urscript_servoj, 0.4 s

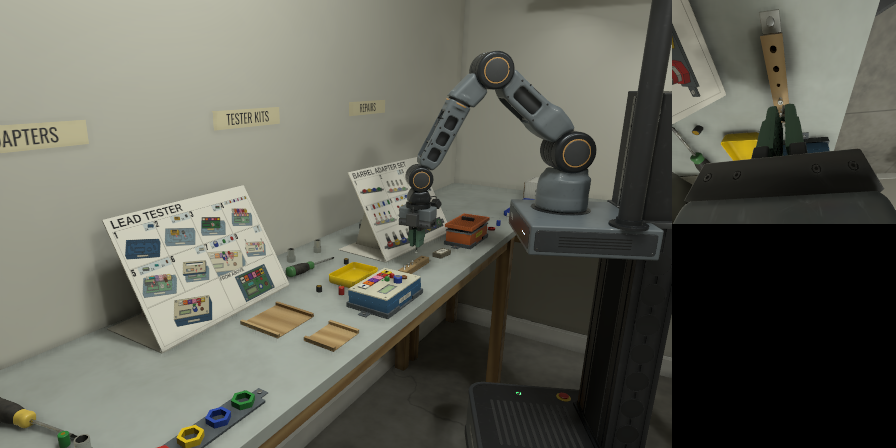R joints -10 40 113 0 26 -58, 463 72 88, 0 0 -100, -93 38 0, 8. Torso joints 584. Base. Camera 479 1469 540, 15 -95 -28, -99 -16 -1
servoj([-0.1767, 0.7068, 1.9803, -0.0040, 0.4595, -1.0043])
rq_move(234)
set_torso([0.584])
set_base([0.000, 0.000, 0.0000])

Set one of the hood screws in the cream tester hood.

servoj([-0.2748, 0.6890, 1.9490, 0.0076, 0.5081, -1.3747])
rq_move(255)
